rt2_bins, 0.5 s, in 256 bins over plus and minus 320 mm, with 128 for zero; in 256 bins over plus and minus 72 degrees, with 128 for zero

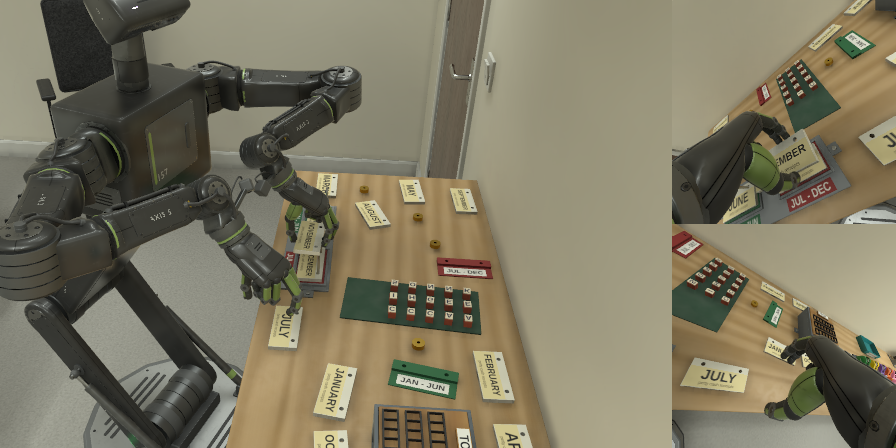R 418 -197 143, -1 1 -100, 100 0 -1, 72, tips 15 3 124, 23 91 125, 6 90 125, -10 41 65, -22 39 60. L 383 57 107, -1 0 -100, -95 -33 1, 51, tips 14 -13 124, 24 -79 126, 7 -80 126, -10 -42 56, -22 -42 51. Base. Camera 830 -966 880, -30 78 -55, 93 37 3

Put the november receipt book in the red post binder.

0 128 128 128 128 128 128 63 128 128 128 128 128 128 128 128 128 128 128 128 128 128 128 128 131 126 130 128 130 159 128 128 128 128 128 128 128 128 128 128 128 128 128 128 128 128 128 128
